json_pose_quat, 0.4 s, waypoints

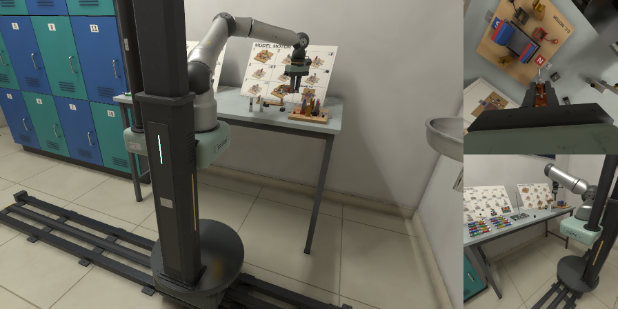R 574 -251 865, 0 0 -100, -70 71 0, 17. Base. Camera -733 -447 1141, 83 33 -44, 38 -92 2
{"arm": {"position": [0.574, -0.251, 0.865], "rotation": [0.003, 0.380, -0.925, 0.000], "gripper": 0.017}, "base": [0.000, 0.000, 0.000]}

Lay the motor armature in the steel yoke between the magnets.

{"arm": {"position": [0.529, -0.303, 0.878], "rotation": [-0.001, 0.171, -0.985, -0.001], "gripper": 0.000}}
